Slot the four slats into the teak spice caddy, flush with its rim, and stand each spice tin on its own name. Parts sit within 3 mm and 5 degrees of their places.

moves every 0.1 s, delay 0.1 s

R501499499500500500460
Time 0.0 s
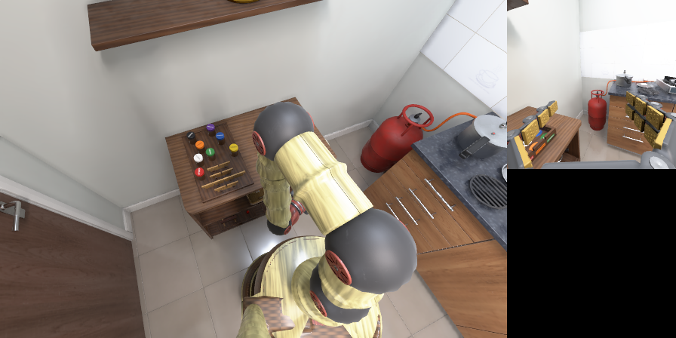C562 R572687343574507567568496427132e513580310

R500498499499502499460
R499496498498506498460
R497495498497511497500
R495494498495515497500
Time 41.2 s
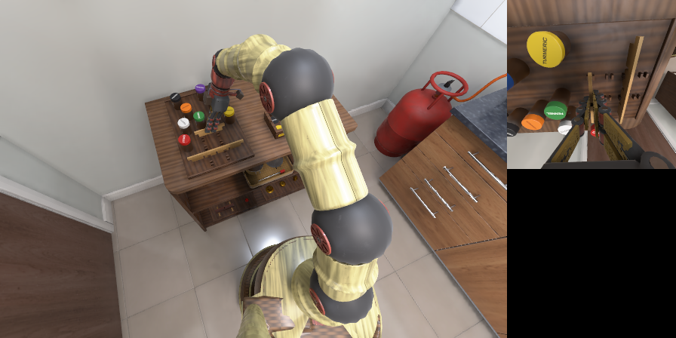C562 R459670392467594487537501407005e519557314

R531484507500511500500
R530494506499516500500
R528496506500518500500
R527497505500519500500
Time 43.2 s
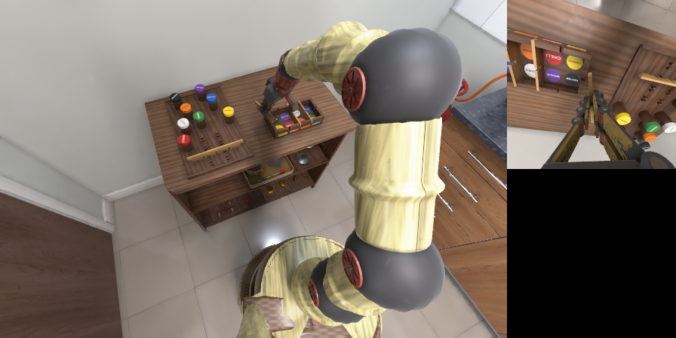C562 R517664406481593530416500446005e540542297

R526497505500519500500
R525498505500515500500
R523500504500509500500
R522504504500504499500
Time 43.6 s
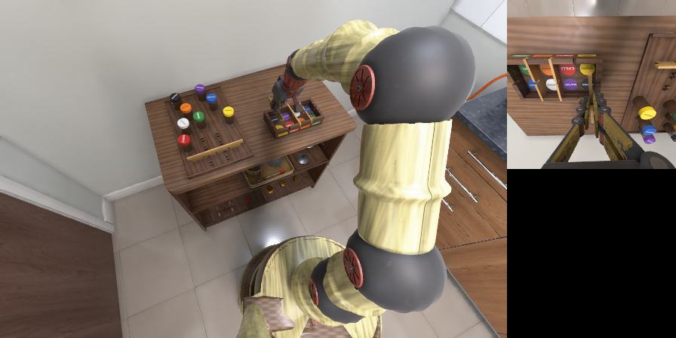C562 R527664408486593533407500462005e542542297

R522507503
R516511502
R510513501
R504509500
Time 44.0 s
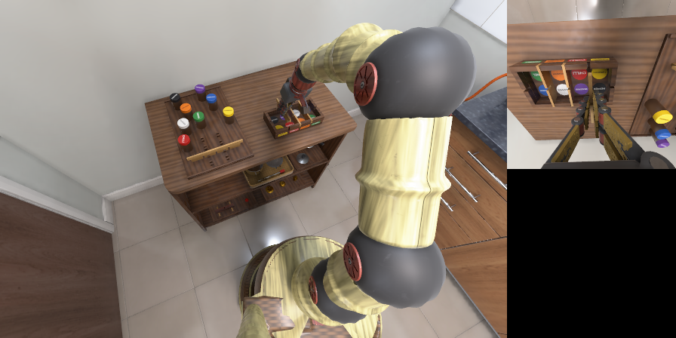C562 R532669409487594533407500463005e544544300

hold
hold
hold
hold
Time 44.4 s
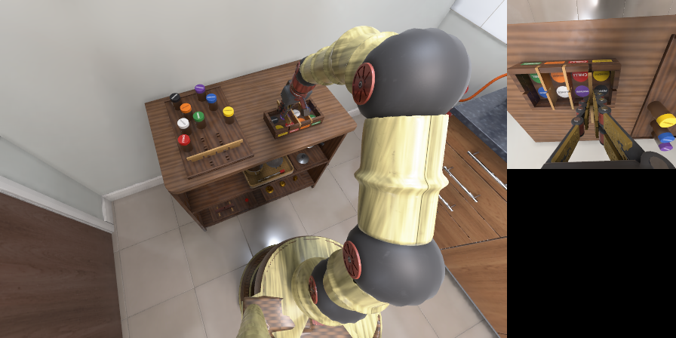C562 R532670409487593533407501463005e544544300

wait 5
R501499499500501501500
R501502499
R502504498
R501504499
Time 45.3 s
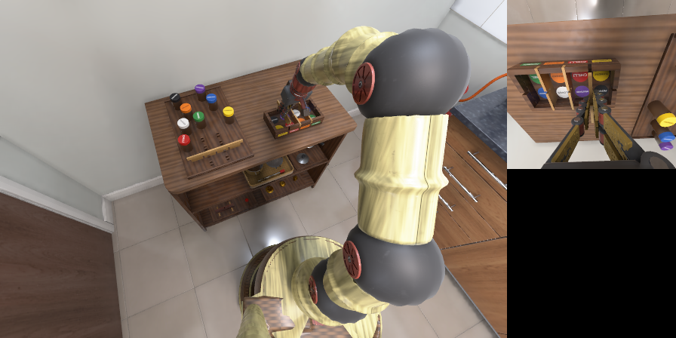C562 R532671409487593533407500463005e544544301

R501503499
R501503499
R501504498
R501504499
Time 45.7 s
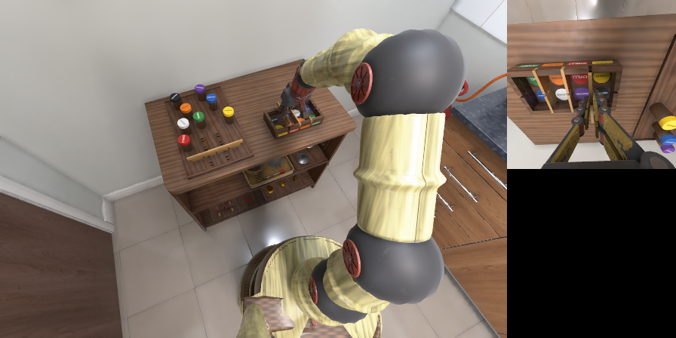C562 R532673409487593533407500463005e544545302

R501504499
R501503499
R501503499
R501503499
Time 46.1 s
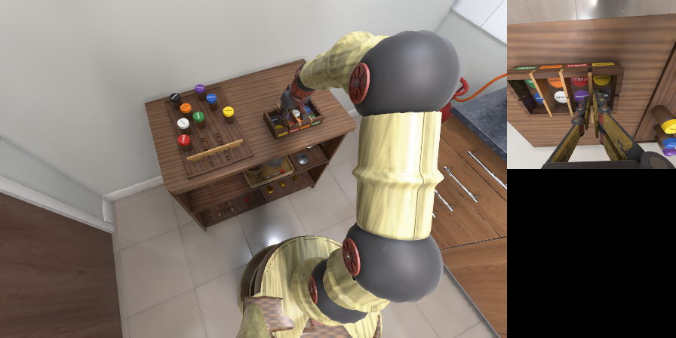C562 R532676409487593533407500463005e544546303

R500503499
R500503499
R501504499
R501504499
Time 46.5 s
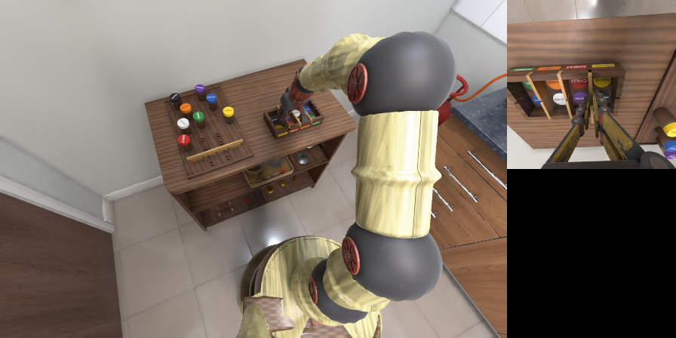C562 R532678409487593533407500463005e544547304

R501504499
R501503499
R501504499
R501504499
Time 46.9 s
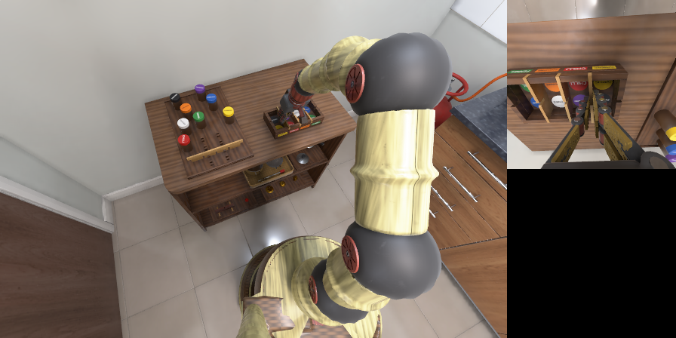C562 R532680409487593533407500463005e544548305

R501503499
hold
R501500499500500500500
hold
hold
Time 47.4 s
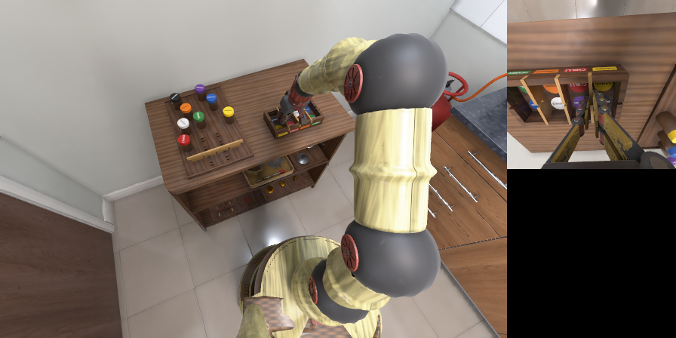C562 R532681409487594533407500463005e544548305

R501498499
hold
hold
hold
R501498499500500500514
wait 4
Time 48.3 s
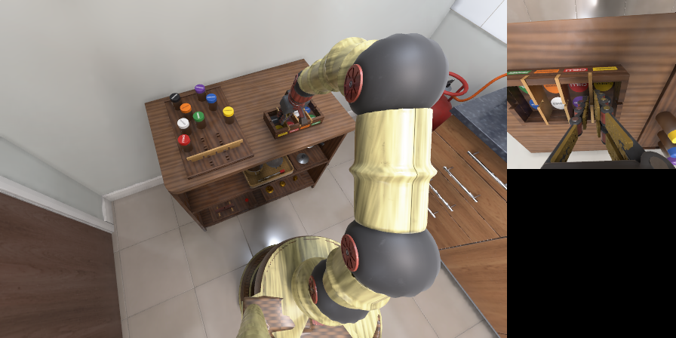C562 R532681409487594533407500463018e544548305

hold
hold
hold
R501490499
R500479499
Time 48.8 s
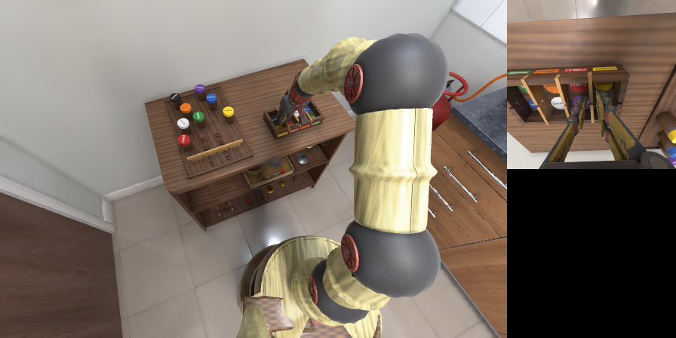C562 R532678409487594533407500463020e544548304

R495466497
R489460493
R482466489500496499500
R477480485499492498500
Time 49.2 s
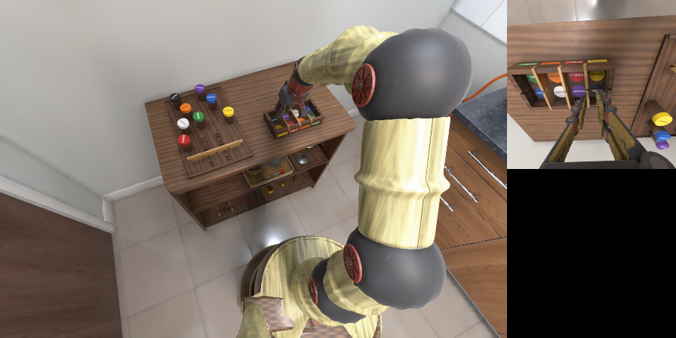C562 R527665406487594533408501460020e543542297

R477491486498487497500
R479495488498483496500
R481497488498481496500
R481497488498481496500
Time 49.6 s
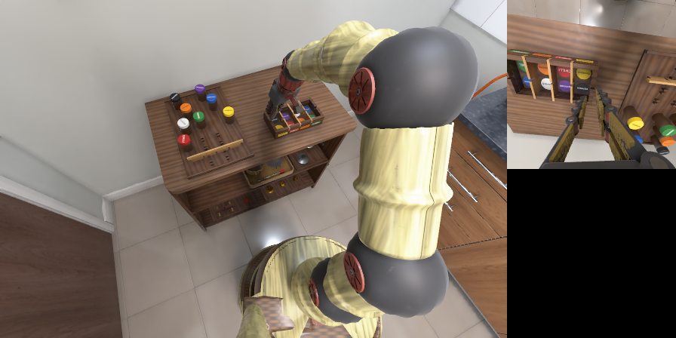C562 R518664401486595527419505442020e540541294

R481496488498482497500
R481497488498482496500
R481498488498481496500
R481498488498481496500
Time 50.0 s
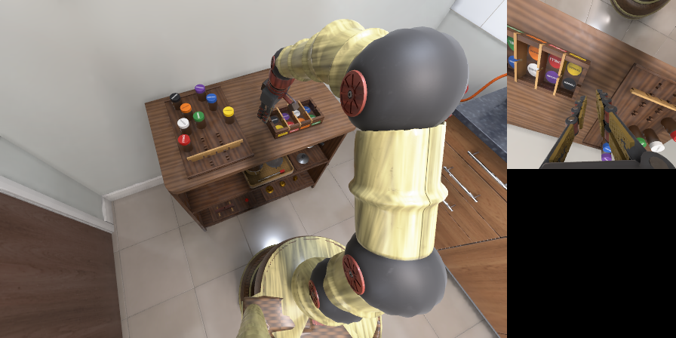C562 R510663397485597521438507422020e537541294

R482497488498482496500
R481496488498482496500
R481496488498481496500
R481497488498481496500
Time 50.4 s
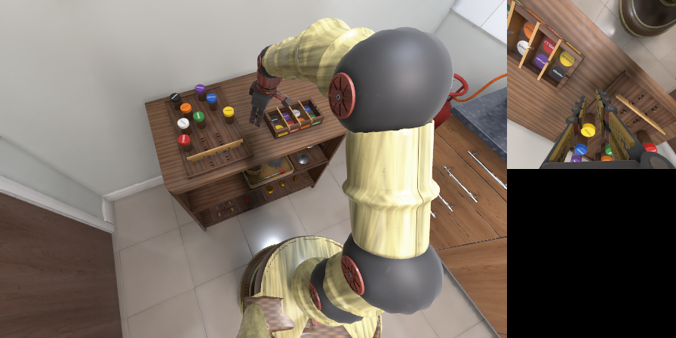C562 R502662392487598514462508408020e534541294

R482498488498481496500
R482498488498482496500
R481497488498482496500
R481497488498482496500
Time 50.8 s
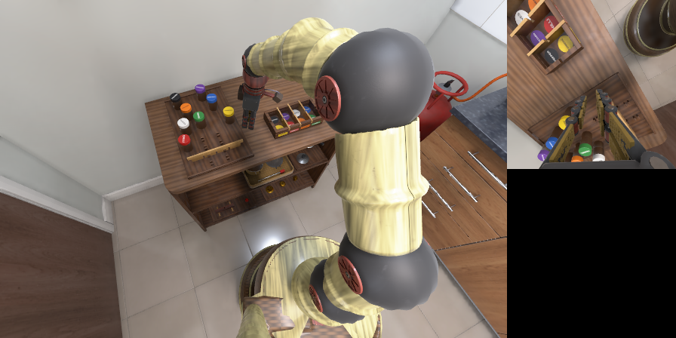C562 R492662387491599508492507401020e530541295

R481497488498481496500
R482497488498481496500
R482497488498482497500
R481497488498482497500
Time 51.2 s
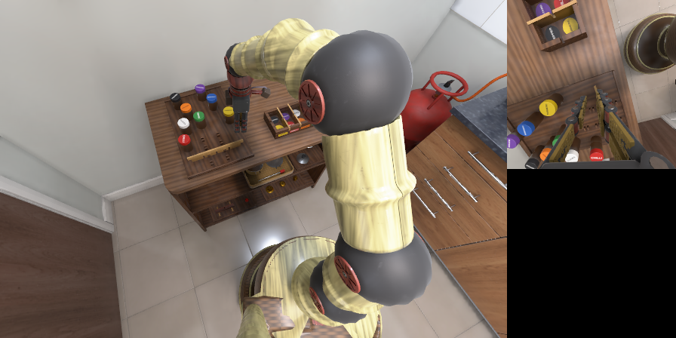C562 R484661382495600503519504402020e526542295

R482497489498482496500
R482498489498484496500
R480502487499490498500
R477505485499496500500
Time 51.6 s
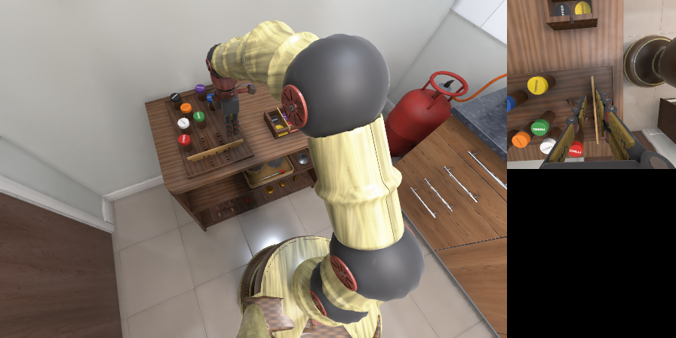C562 R476662377500600500537500407020e521543295

R482510488
R490513493500500500500
R497510497
hold
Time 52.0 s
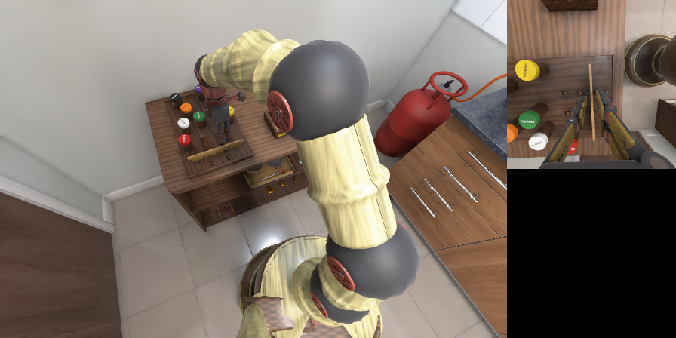C562 R472667375500600500538500407020e518545296

hold
hold
hold
hold
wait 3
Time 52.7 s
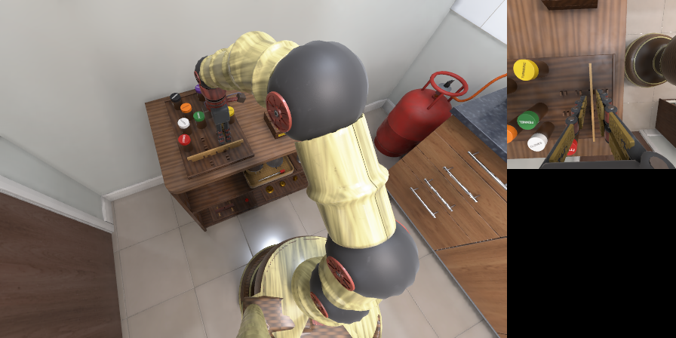C562 R471667375500600500538500407020e518545296

hold
R498505497
R495512496
R494518496
R494519497
R497519497
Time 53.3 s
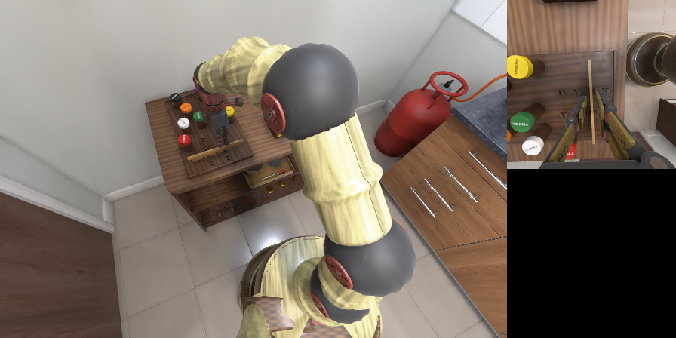C562 R469674374500600500538500407020e515547298

R500517498
R501513499
R501509499
R501505499
